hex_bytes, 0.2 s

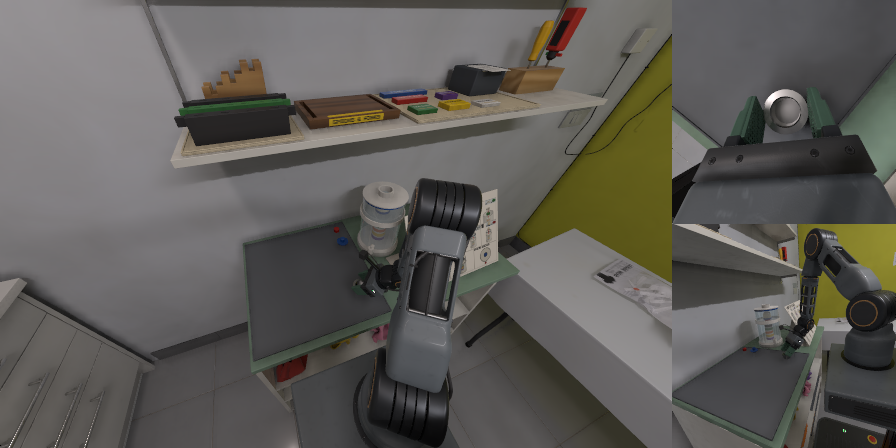R 88 699 444, -61 73 30, 44 0 90, 53. Base. Camera 744, 0 68 73, 100 0 0

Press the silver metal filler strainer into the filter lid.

86F7FC7887EC800814879800800800
